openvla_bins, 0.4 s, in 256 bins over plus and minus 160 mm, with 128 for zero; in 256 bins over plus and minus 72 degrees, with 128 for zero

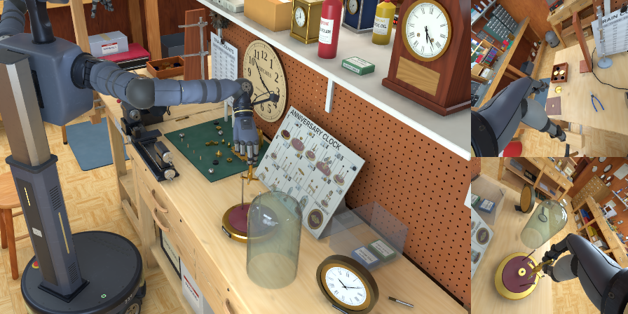R 49 9 1576, 1 87 50, 12 49 -86, 2, tips 15 37 124, 24 54 126, 6 55 125, -10 42 56, -22 42 51. L -584 -637 2200, 0 84 54, -48 47 -74, 96, tips 15 12 123, 21 -106 124, 4 -106 125, -13 -107 122, -28 -104 102. Base. Camera 1111, 0 -84 -54

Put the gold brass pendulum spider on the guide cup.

129 186 153 127 132 130 0 128 128 128 128 128 128 128 128 128 128 128 128 128 128 128 128 128 128 128 128 128 255 128 128 128 128 128 128 128 128 128 128 128 128 128 128 128 128 128 128
